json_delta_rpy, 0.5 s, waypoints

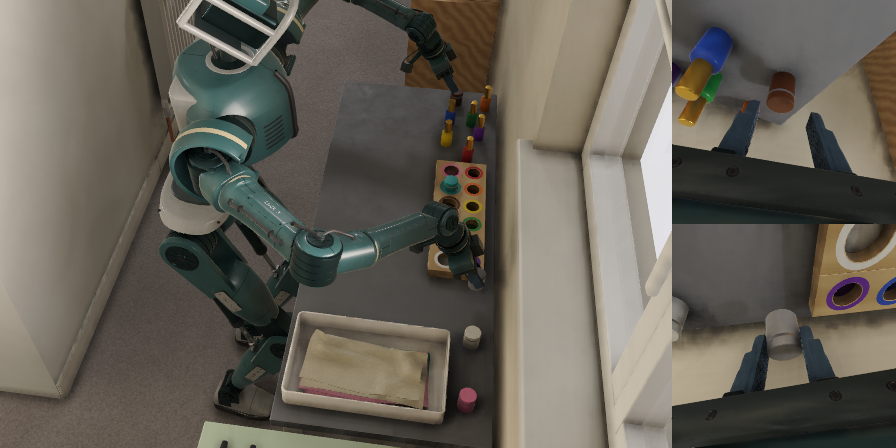R 598 -194 72, 46 10 -88, -20 98 0, 33. L 483 461 74, 44 17 -88, -34 94 1, 50. Base. Camera 491 -1268 1399, -12 65 -75, 98 19 0

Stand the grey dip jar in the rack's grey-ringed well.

{"right": {"position": {"x": -56.2, "y": 97.9, "z": 9.4}, "rotation": {"roll": 0.2, "pitch": -0.1, "yaw": 11.5}, "grip": 0.00}, "left": {"position": {"x": 0.0, "y": 0.1, "z": -0.1}}, "base": {"forward": 0.0, "left": -0.1, "turn_left": 0.0}}
